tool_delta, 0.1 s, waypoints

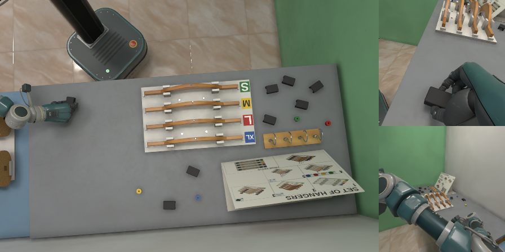R -492 1309 268, 6 90 42, 99 0 -13, 16, tips 15 25 124, 15 67 125, 6 44 65, -10 41 57, -22 41 52. Base. Camera 2119, 0 99 13, 100 1 0

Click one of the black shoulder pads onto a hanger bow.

R497511486501500498484t500508498i501492498m500501498r500500500l500500500 B501500500
